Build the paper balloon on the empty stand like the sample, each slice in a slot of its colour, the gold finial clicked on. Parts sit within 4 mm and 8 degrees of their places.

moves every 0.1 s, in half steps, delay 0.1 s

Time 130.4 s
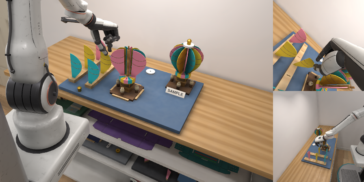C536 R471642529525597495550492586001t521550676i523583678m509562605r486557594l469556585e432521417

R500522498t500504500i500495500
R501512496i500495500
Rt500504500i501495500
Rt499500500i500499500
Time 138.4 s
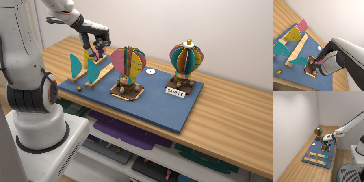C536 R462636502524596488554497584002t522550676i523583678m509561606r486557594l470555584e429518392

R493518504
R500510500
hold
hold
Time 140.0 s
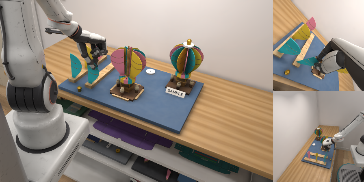C536 R458648504522597488552499586000t522555676i524574678m509562603r486557591l469556583e429519401

R501478498m501500495r500500496l501501496
R500466500m501500496r500501496
R500458500500500502500t501509497m500500496r500501496l501501497
R500470500m500500496r500501496l500501497
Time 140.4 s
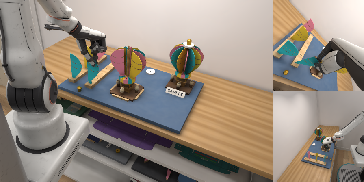C536 R458642504522597488552499586000t522555676i524573678m509561597r486558586l470557578e429518398

R501488498m500500496r500501496l500501497
Rm500500496r500501496l500501497
hold
Rm500501497r499501497l500501498
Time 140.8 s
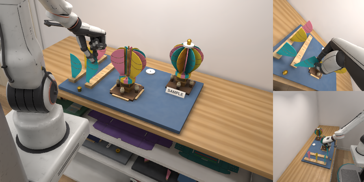C536 R458640504522597488552499586000t522555676i524573678m509561592r486559582l469559574e429518395

hold
R505496497500504500500m500502498r499502498
R515490492502508500500
R530480482501516498500
R552468468503526497500
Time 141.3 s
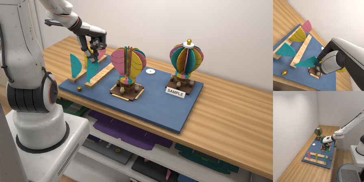C536 R459639504521597488554498584000t522555676i524573678m509564589r485560579l469560572e429518394

R569458462503536497500
R582452457503542495500
R590450457502546493500
R596452455502548493500
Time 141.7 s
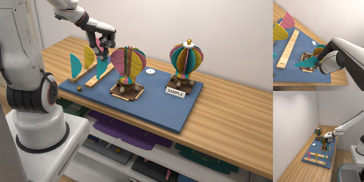C536 R473631496520597486573495568000t522555676i524573678m509564589r485560579l469560572e429519389

R595458459500546492500
R594466464499544490500
R583478471500538492500
R567492481498530492500
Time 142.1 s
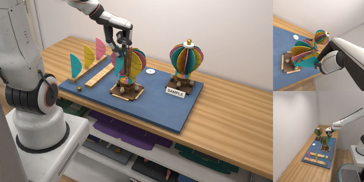C536 R493622487518597481591491539000t522555676i524573678m509564589r485560579l469560572e428519390

R542504494496520493500
R518512508499510494500
R503512514499504496500
R499510513
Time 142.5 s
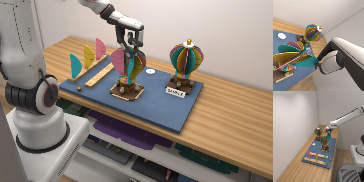C536 R503622485517596478596488524000t522555676i524573678m509564589r485560579l469560572e430518398

R498506507
R499502502
hold
hold
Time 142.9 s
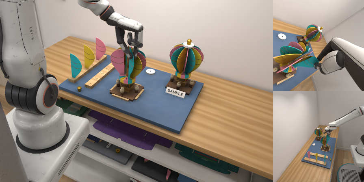C536 R502624487518596477596487524000t522555676i524573678m509564589r485560579l469560572e431519401

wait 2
R500502500
R500506500
R500510498
R500512498
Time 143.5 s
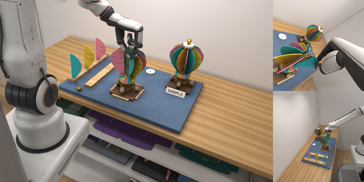C536 R502625487518596477596487524000t522555676i524573678m509564589r485560579l469560572e431519401

R501514498
R501516498
R500518498
R500514498
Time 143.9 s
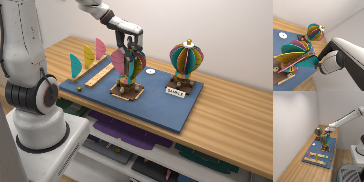C536 R502628487518596477596487524000t522555676i524573678m509564589r485560579l469560572e432519403

R500508498
hold
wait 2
Rt501504499i501496499
R501500498t499500500i500499500
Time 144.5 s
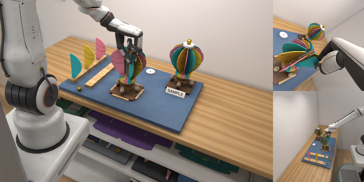C536 R502630487518596477596487524000t522555676i524573678m509564589r485560579l469560572e432519404

Rt500499500i500501500
Rt500498500i500501500
Rt501498500i500502500
Rt500497500i499503500
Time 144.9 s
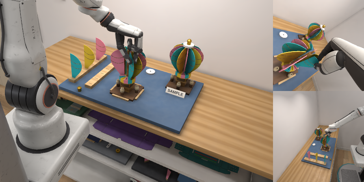C536 R502630487518596477596487524000t521553676i523575678m509564589r485560579l469560572e432519404

R500494498t500495500i499508499m500499506r500500504l501497503
R500486498t500497500i499508500r500498505l500498504
R500472500t500499500m500498511r500497510l501497508
R497462503502498500500m500500506
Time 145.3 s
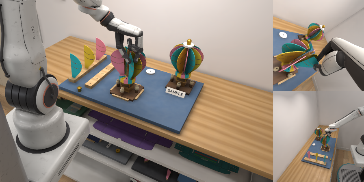C536 R502629487518596477596487524002t521549676i523581678m509563594r485560583l469557575e432519403

R490452517504492501500m499502505r500500505l501500504
R482446534505486503500m500500503r500500503l501500502
R472450552507480502500m500499505r500500503l501500502
R466458570507476504500l500500502
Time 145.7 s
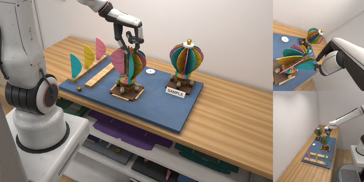C536 R500619491519596481595487529003t521549676i523584678m509563601r486558590l469556581e430518398

R459482581508474506500r500500502l500500502
R456504587508472508500
R451520593509472510500t500500501
R450530595509472510500l501500501
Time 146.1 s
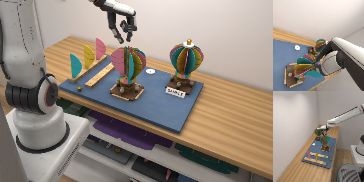C536 R492615508518598489588489546002t521549676i522584678m509562605r486557593l469556584e431519401

R450538595509470510500
R451540593509470510500
R449540593509472510500
R447540594509472510500
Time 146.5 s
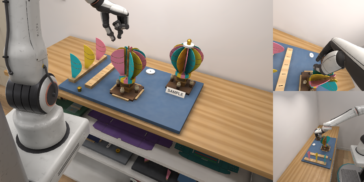C536 R481622530513599496577493563002t521549677i522584678m509562605r486557594l470556585e433520413

R451540591509472510500
R452540588511474510500
R452542587510476508500
R456540577508478508500
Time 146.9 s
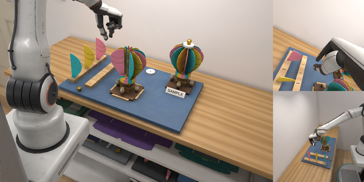C536 R469631551506600502563494578002t521549677i522584678m509562605r486557594l470556585e434525427

R469534555508484506500
R480528536507490504500
R490520517
R497516505
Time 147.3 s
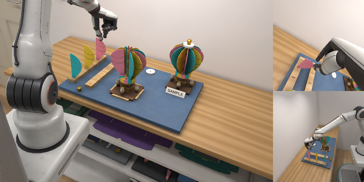C536 R461639565502600506553494585002t521549677i522584678m509562605r486557594l470556585e435530438

R500508498502498501500
hold
hold
hold
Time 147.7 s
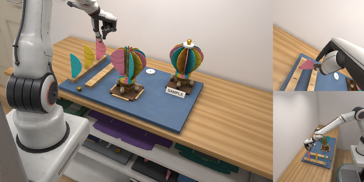C536 R460641566501600507552493585002t521549677i522584678m509562605r486557594l470556585e435531439

hold
hold
R503498497
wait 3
R501516498t500506500i500495500
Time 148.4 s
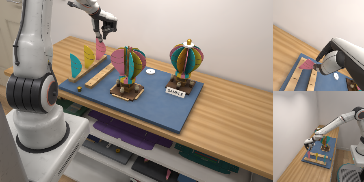C536 R461641566501600507552493585002t521549677i522584678m509562605r486557594l470556585e435531439

R501532498
R501534498t500506500i501494500
R501522498t500506500i501494500
Rt500503500
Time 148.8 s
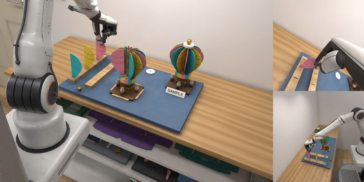C536 R461647566501600507552493585000t521555677i523579678m509562605r486557594l470556585e436532442

Rt500505498i500495498m500500499r500500499l500500499
R500498498t501508497i501492497m500500496r500500496l500500496
Rt501511496i502490496m500499495l501501496
Rm500500495r500500496l501501496
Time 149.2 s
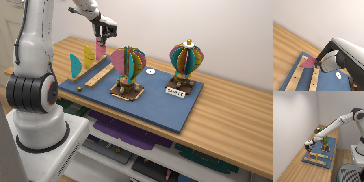C536 R461648566501600507552493585000t521557677i523576678m509562604r486557592l469556583e436532442

Rm500500495r500500496l501501496
R501488498m500500496r500501496
R501478498m500500496r500501496l501501497
R501462498m500500496r500501496l500501497
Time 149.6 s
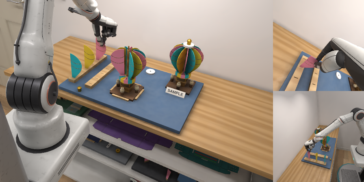C536 R461648566501600507552493585000t521558676i524576678m509562597r486558587l470557578e436532442

R501456496
R499468496m500500496r500501496l500501497
hold
Rm500501497r500501497l500501498
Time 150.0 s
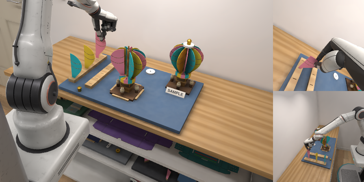C536 R461640565501600508552493585000t521558676i524576678m509562593r486559583l469558575e435530439

hold
R501496496m500502498r499502499
R504492484500504500500
R507488469498510500500
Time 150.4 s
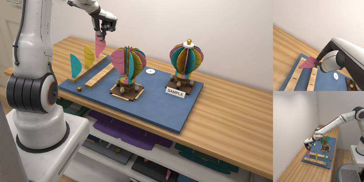C536 R461640565501600507552493585000t521558676i524576678m509563590r486560580l469559573e435530439

R510482442496520501500
R514476418494530501500
R518470399494536501500
R519470388492538502500
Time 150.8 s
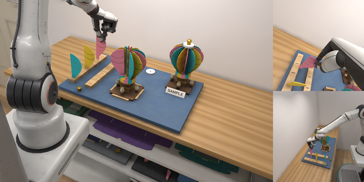C536 R463637554501600505564495577000t521558676i524576678m509564589r485561580l469559573e434526430

R520472385492540502500
R520474385492542500500
R520474384492544500500
R522474383492544500500
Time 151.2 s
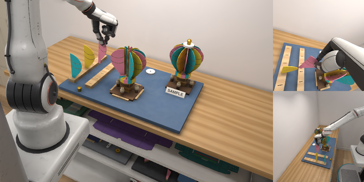C536 R467630529501600503584498554000t521558676i524576678m509564589r485561580l469559573e431520413

R524476383492544500500
R526478384493544498500
R533478393495546497500
R543478402495548497500
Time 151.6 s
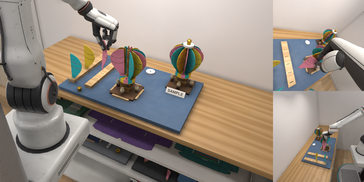C536 R472625504501600500597499524000t521558676i524576678m509564589r485561580l469559573e430518397

R559482417497550495500
R570486435498550492500
R571492453498546492500
R561498472498538492500
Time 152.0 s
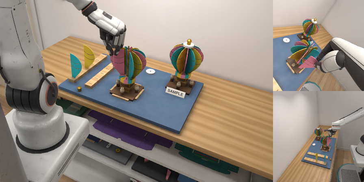C536 R484621486505600500599495488000t521558676i524576678m509564589r485561580l469559573e429519391

R540506496497524495500
R523512511497510497500
R512514514497504497500
R504510509
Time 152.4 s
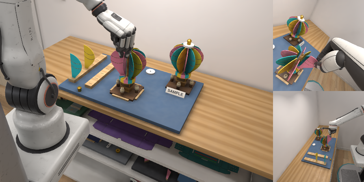C536 R493622484507600498595492469000t521558676i524576678m509564589r485561580l469559573e430519399

R501504506
hold
hold
hold
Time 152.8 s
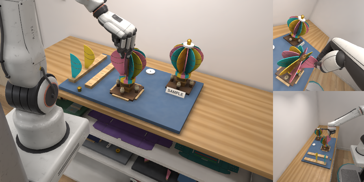C536 R494623485509600497595491469000t521558676i524576678m509564589r485561580l469559573e431519402

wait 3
R500498500
Rt502510497r500501499
hold
R500500498
hold
hold
R500502498
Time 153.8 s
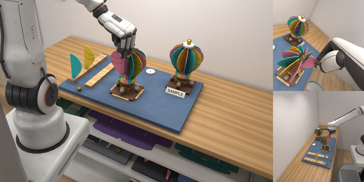C536 R494623485509600497595491469000t522558677i524576678m509564589r486561580l469559573e431519402

R500506498
R500510498
R500510498
R500506498
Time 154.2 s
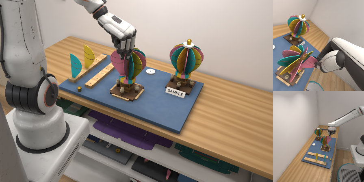C536 R494625485509600497595491469000t522558677i524576678m509564589r486561580l469559573e431519402

hold
hold
R500508500
R500516500
R502518500
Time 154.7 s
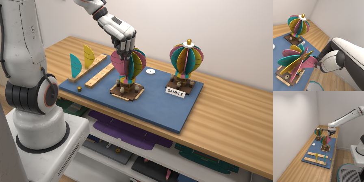C536 R494626485509600497595491469000t522558677i524576678m509564589r486561580l469559573e431519403

R501514498
hold
hold
R500498500
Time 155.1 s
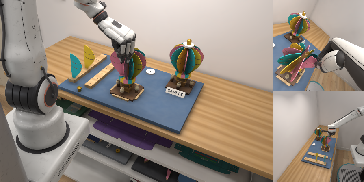C536 R494630485509600497595491469000t522558677i524576678m509564589r486561580l469559573e432519405

hold
Rt502507498i501493498
R501500498t500502499i500497499
R501502498t500499500i500501500
Rt500499500i500501500
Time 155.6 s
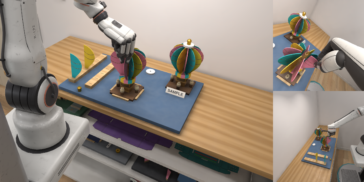C536 R494629485509600497595491469000t522557677i524576678m509564589r486561580l469559573e432519405

R500500498t500499500i500502500
Rt500498500i500502500
R500498498t500494500i499506500m500499502r500499502l500499502
R500492498t500494500m500500503r500500505l500500504
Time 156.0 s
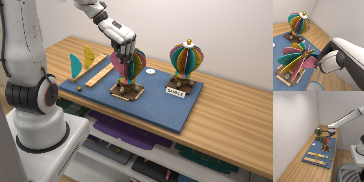C536 R494630485509600497595491469000t521555677i524579678m509564589r486561580l469559573e432519405

R500484498m500498510r500498505l500499505
R496472499502496500500m500499506r500497509l502496506
R488462501502492500500m499499509l502496505
R474460511500484500500m499500508r500501505l501499505
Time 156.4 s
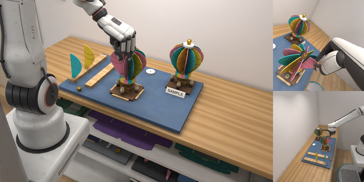C536 R493625485509600498595491471002t521550677i523584679m509562597r486558588l469556579e431519402

R457464527500472500500r500500503l500500503
R442478550500458502500r500500503l500500502
R434496566500448502500r500499502l501500502
R433512579500442502500
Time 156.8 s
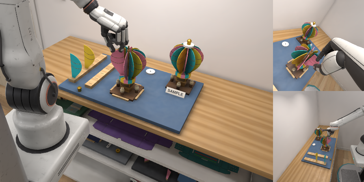C536 R485620492509600500599491490002t521549677i523584679m509562605r486558592l469555583e429518396

R431524586503438503500
R432532591503438505500
R436536590503440505500
R436540590503440503500
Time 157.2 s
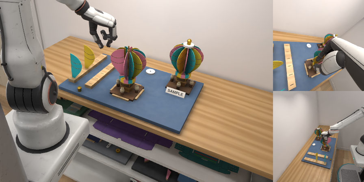C536 R468625513506600503592493540002t521549677i523584679m509562605r486558593l470556585e430519399

R436540589505442503500
R439538584505444503500
R443538576505448503500
R455534559507460502500
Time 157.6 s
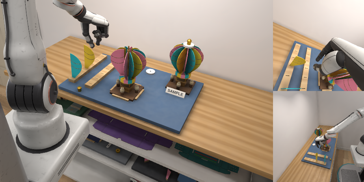C536 R454634533504600505566494575002t521549677i523584679m509562605r486558593l470556585e430520410

R469532541507472502500
R485524522505484503500
R498516507
hold
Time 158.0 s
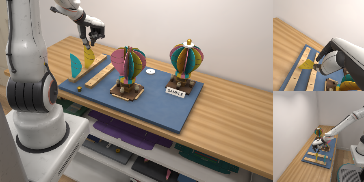C536 R448641541502600507552493585002t521549677i523584679m509562605r486558593l470556585e430522418

hold
hold
R501500498
hold
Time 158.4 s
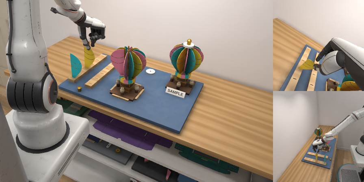C536 R448641541501600508552493585002t521549677i523584679m509562605r486558593l470556585e430522419

R500502498t500503500i500496500
R500516498t500505500i500494500
R501530498t500505500i501494500
R502530500t500505500i501493500
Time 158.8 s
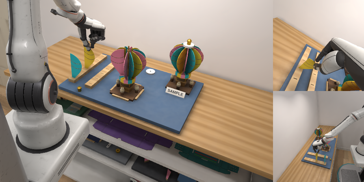C536 R448644541501600508552493585000t522553677i523580679m508562605r486558593l470556585e430522420

R502522500t500505500
R501512498
Rt500502499i501494498
Rt501507497i501492497m500500497r500500497l500500498
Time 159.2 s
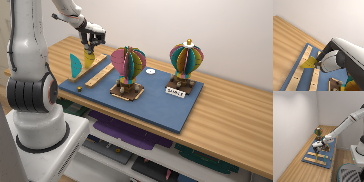C536 R448648541501600508552493585000t521556677i523575679m508562605r486558593l470556585e431523423

Rt501511495i501490496m501500495r500500496l501500496
Rt501514495i501493497r500500496
R501496498t501513496i501495498m500500496r500500496l501501496
R501488498m500500496r500500496l501501496
